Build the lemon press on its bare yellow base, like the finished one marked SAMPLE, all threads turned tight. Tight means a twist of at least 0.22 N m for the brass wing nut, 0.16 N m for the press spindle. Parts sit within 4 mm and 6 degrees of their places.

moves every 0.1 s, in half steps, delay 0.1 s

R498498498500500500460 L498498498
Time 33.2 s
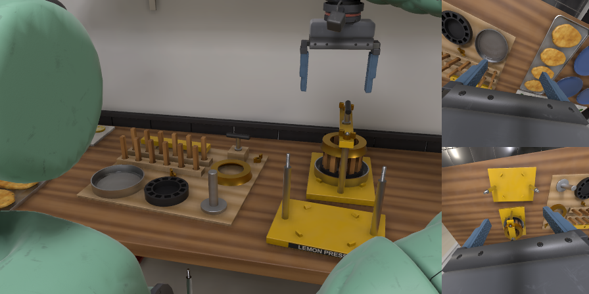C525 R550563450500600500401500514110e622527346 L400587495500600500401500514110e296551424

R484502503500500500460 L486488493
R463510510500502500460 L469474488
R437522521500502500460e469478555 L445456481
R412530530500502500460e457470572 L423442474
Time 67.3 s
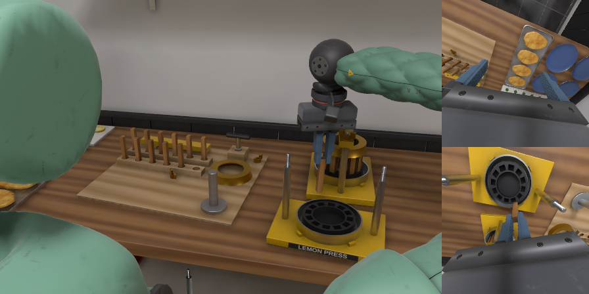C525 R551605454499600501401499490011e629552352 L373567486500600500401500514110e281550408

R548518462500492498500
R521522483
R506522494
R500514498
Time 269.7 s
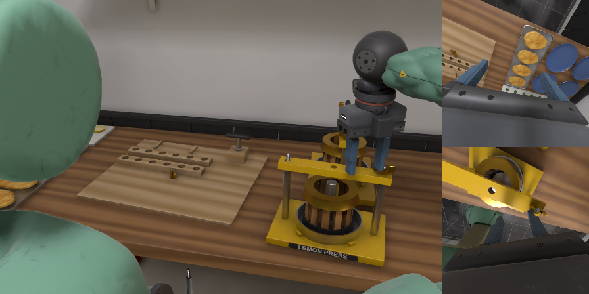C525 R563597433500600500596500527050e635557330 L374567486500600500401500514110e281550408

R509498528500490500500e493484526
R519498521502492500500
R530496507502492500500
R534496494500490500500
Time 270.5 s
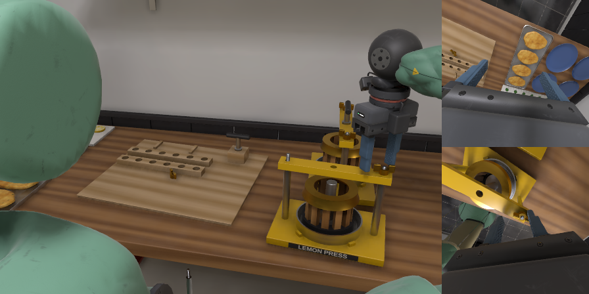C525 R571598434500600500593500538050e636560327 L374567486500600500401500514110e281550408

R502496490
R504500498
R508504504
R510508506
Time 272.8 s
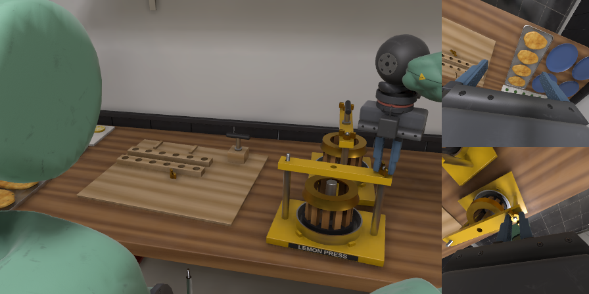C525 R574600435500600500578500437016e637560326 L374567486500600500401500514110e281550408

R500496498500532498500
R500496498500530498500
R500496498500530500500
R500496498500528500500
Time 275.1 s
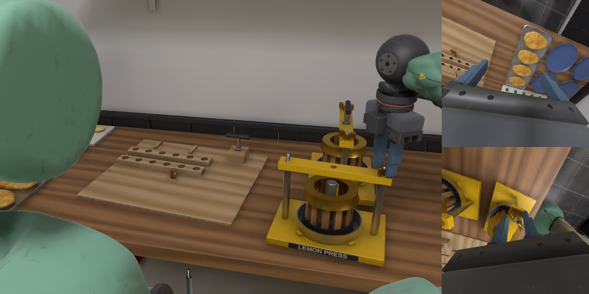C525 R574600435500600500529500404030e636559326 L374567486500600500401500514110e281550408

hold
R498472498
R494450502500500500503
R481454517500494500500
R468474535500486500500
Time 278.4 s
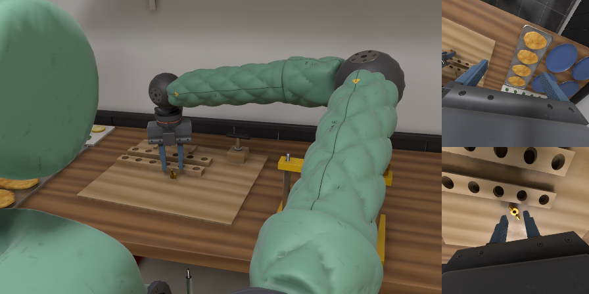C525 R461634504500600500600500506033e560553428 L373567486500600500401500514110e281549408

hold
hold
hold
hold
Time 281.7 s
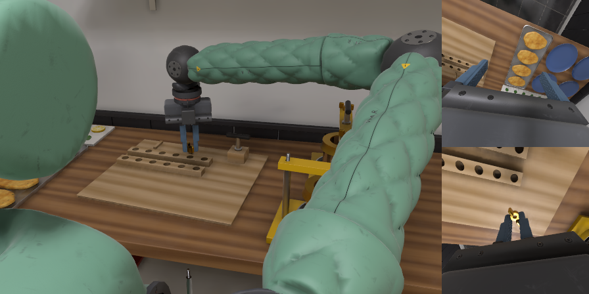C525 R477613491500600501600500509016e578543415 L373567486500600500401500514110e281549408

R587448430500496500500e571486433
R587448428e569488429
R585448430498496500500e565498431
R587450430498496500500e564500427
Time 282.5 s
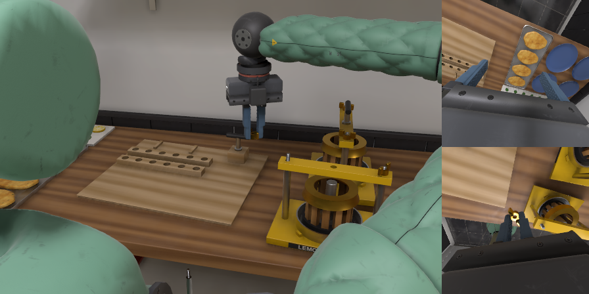C525 R514592462500600500599500515016e611539380 L373567486500600500401500514110e281550408

R565468447e537510440
R544492464e524514465
R525514481498498500500
R510520492
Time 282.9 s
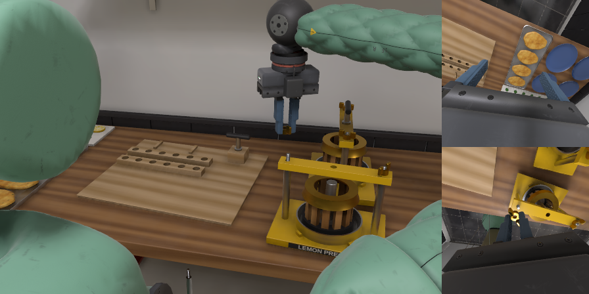C525 R528586451500600501599500517016e620541365 L373567486500600500401500514110e281550408

R504516498
R500508498
R500504496
R500500496
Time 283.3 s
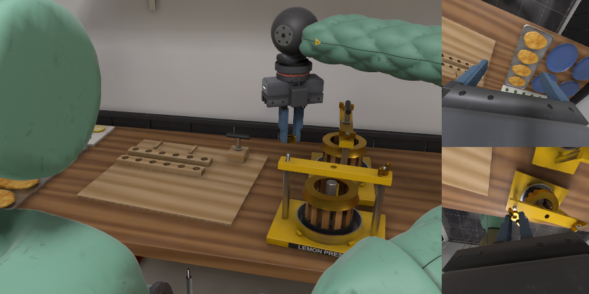C525 R530590450500600500598500518016e622543364 L373567486500600500401500514110e281550408

hold
R500498498
hold
hold
hold
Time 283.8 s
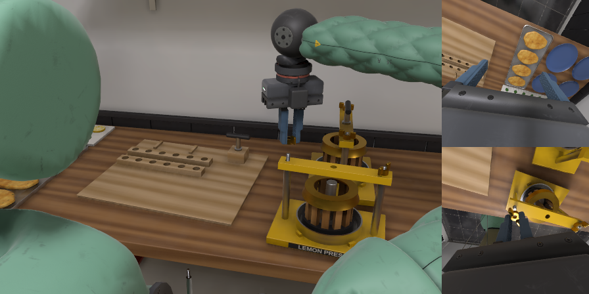C525 R530590450500600500598500518016e622543364 L373567486500600500401500514110e281550408

R500500498
R502504498
R502506498
R502508498
R500508498
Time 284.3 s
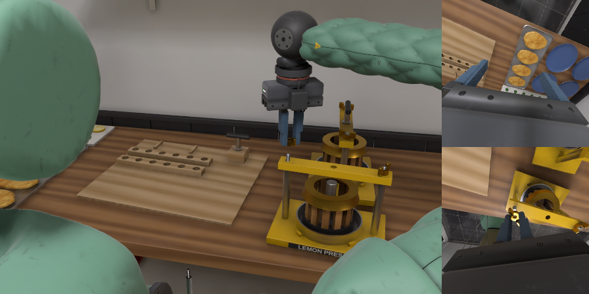C525 R530591450500600500598500518016e622544364 L373567486500600500401500514110e281550408

R500508498
R500508498
R500508498
R500508498
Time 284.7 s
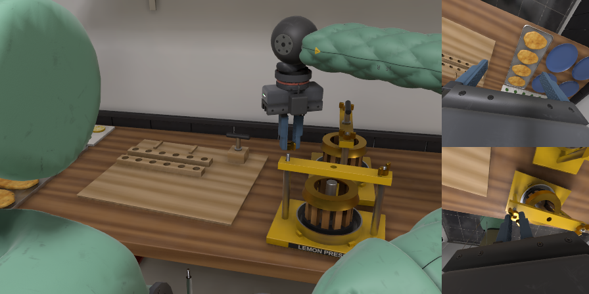C525 R530594450500600500598500518016e622545364 L373567486500600500401500514110e281550408

R500508496
R500508496
R500508498
R500508498
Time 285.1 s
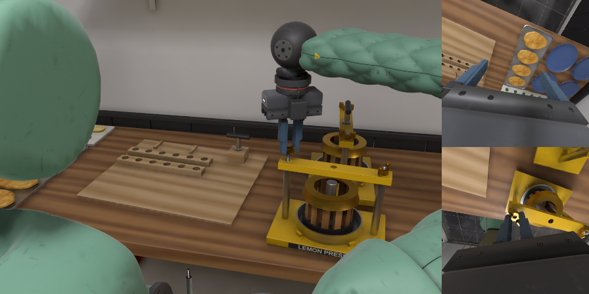C525 R530597450500600500598500518016e622546364 L373567486500600500401500514110e281550408

R500508498
R502508498
R502508498e496500508
R500504498
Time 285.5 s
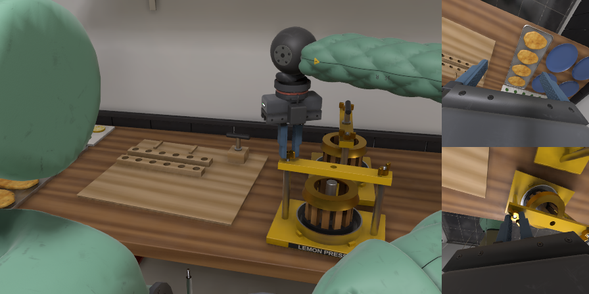C525 R530599450500600500598500518016e623547364 L373567486500600500401500514110e281550408

hold
hold
R500502498500542500500
R498502498500582500500e494492510
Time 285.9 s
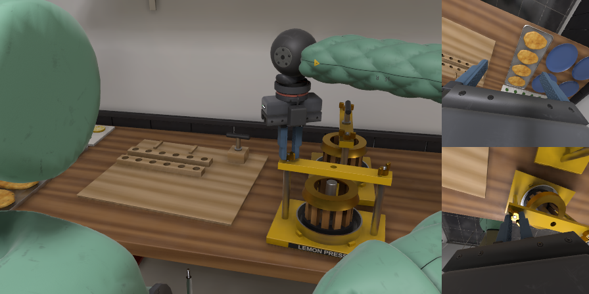C525 R530599450500600500599500514016e622546364 L373567486500600500401500514110e281550408

R498502498500596500500
R498502498500598500500e490484510
R498502500500598500500
R498502500500600500500
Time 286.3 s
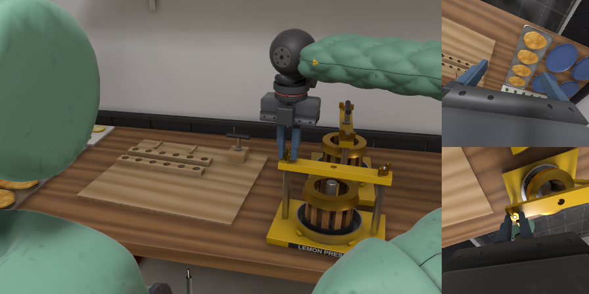C525 R529599450500600500588500453016e622544364 L373567486500600500401500514110e281550408

R498502500500598500500e490484510
R500502500500594500500
R500502500500580500500
R500502500500560498534
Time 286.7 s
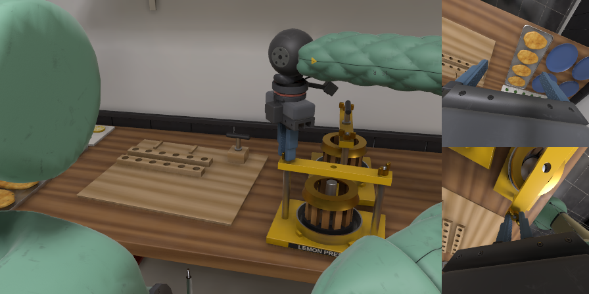C525 R529599451500600500528500404016e620540364 L373567486500600500401500514110e281550408

R500502498500534500500
R500502498500510500500
hold
hold
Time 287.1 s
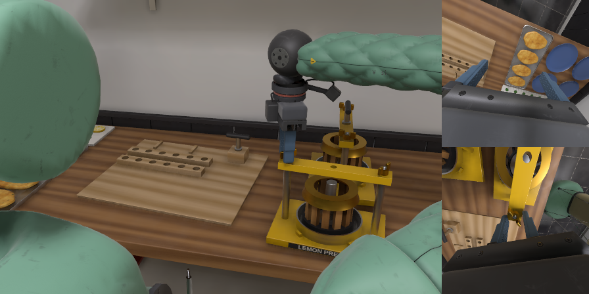C525 R529600451500600500507500400050e620539364 L373567486500600500401500514110e281550408

hold
hold
hold
hold
R504488504
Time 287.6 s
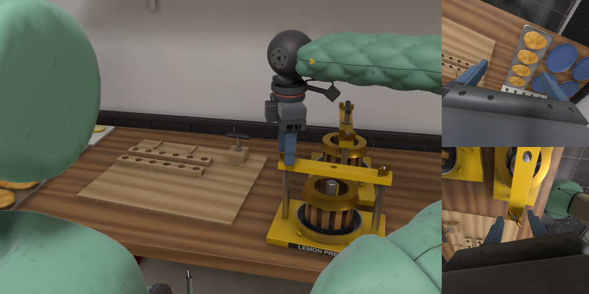C525 R528600451500600500507500400050e620539364 L373567486500600500401500514110e281550408

R504480508e491490512
R496482510500490500500e487488519
R486490509500478500500
R478496509500474500500
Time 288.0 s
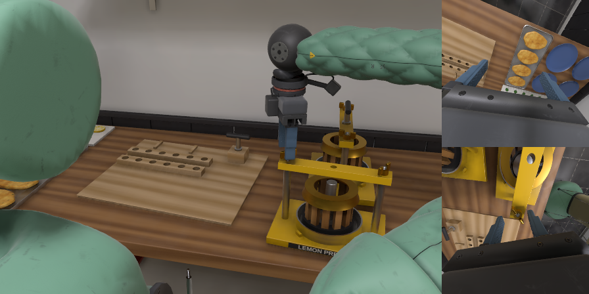C525 R528597453500600500513500401050e618537366 L373567486500600500401500514110e281550408

R474498507500474500500
R475496513500476500500
R479496521502474500500
R491498526502474502500
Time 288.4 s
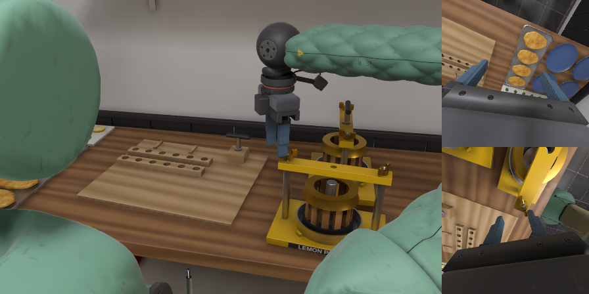C525 R523597456501600499529499404051e616537370 L373567486500600500401500514110e281550408

R505498526500474502500
R517498521500474500500
R523498513502474500500e500506504
R530498503502476500500
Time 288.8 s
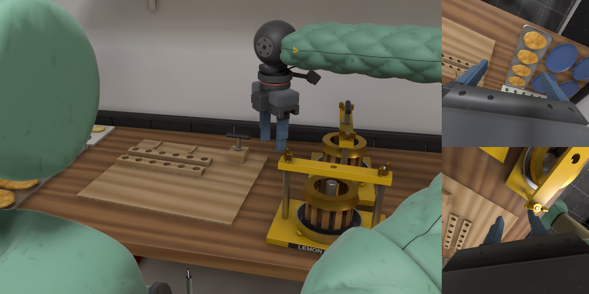C525 R523597462500600500550500413050e615538373 L373567486500600500401500514110e281550408

R530498493500474500500
R523498479500474500500
R516498467500474500500
R504498460500476498500
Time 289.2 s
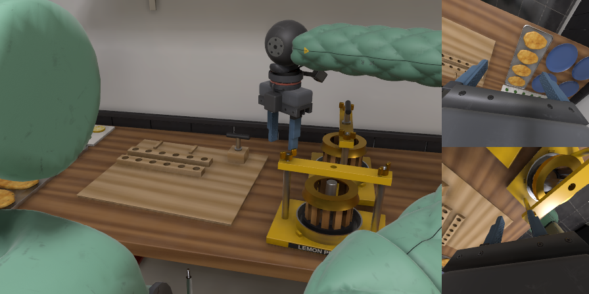C525 R528597460500600500564500423049e617540370 L373567486500600500401500514110e281550408

R490498459500474498500
R480498463500474500500
R473498469500476502500
R467498478500474500500
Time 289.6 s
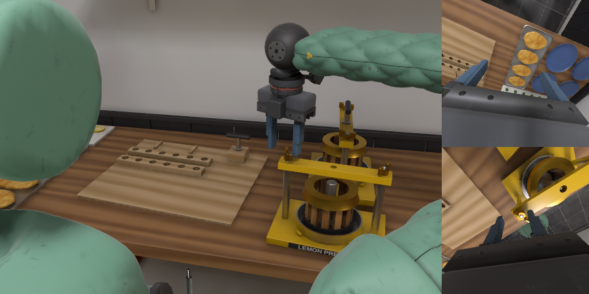C525 R526597452500600501579500439050e620542366 L373567486500600500401500514110e281550408

R463498488498474500500e481490531
R466498504498474500500
R475498517500476500500
R487498523500476502500
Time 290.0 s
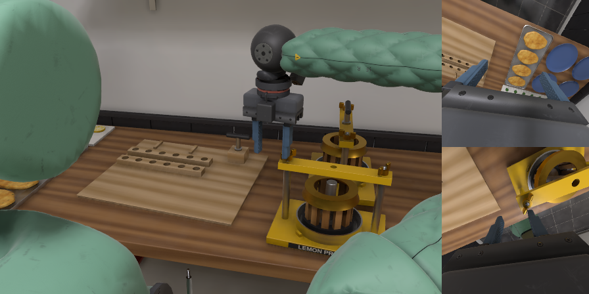C525 R519597451501600500590499456051e616540372 L374567486500600500401500514110e281550408

R499498524500474502500
R509498522502474500500
R517498519502474500500
R528498509500474500500
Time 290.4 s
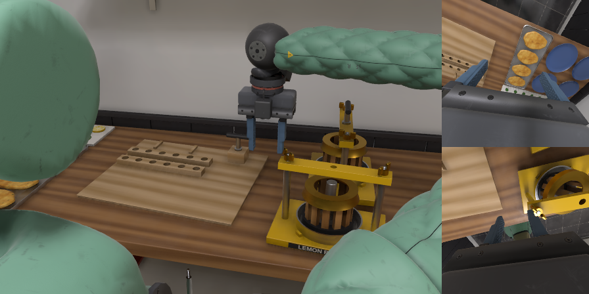C525 R519597456500600500596500472050e615541374 L373567486500600500401500514110e281550408

R534498498500476500500
R531498481500476500500e513510483
R528498467500474500500
R516496461500474500500
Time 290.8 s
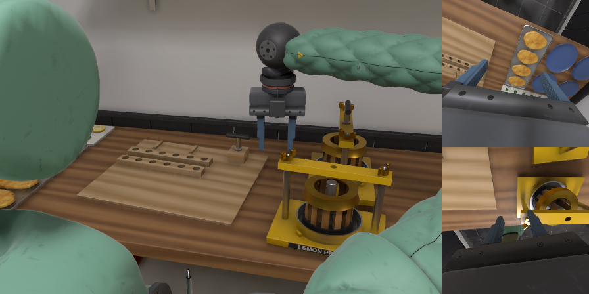C525 R524597456500600500600500491050e618544371 L373567486500600500401500514110e281550408

R506498458500474500500
R498498458500476500500
R490498461500476500500
R477498471500474500500
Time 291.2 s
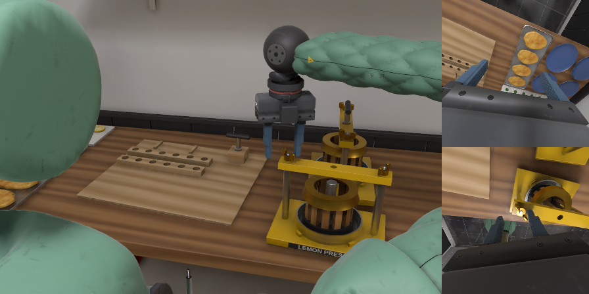C525 R526597447500600500599500513050e622546364 L373567486500600500401500514110e281550408

R471498483500474500500
R470498497498476500500e483492531
R474498509498474500500e480492535
R481498517500474500500e482498533
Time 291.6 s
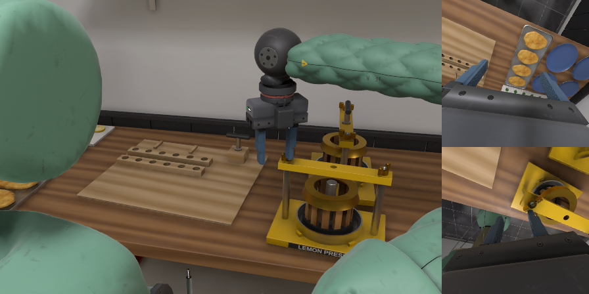C525 R521598444500600500595500530051e621546367 L374567486500600500401500514110e281550408

R489498522502474500500e487504529
R501498524500474502500e489506524
R513498525500474502500
R525498515500476500500
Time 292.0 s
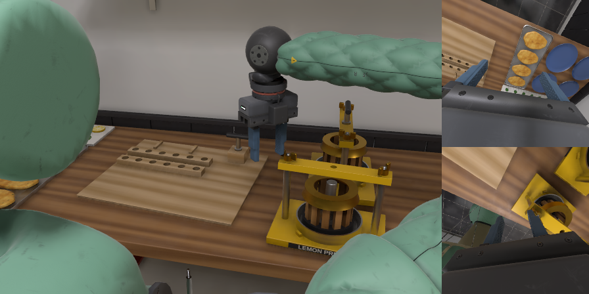C525 R518598449500600500588500548050e618545372 L373567486500600500401500514110e281550408

R536496504502476500500
R539496490502474500500
R537498478500474500500
R531498471500474498500
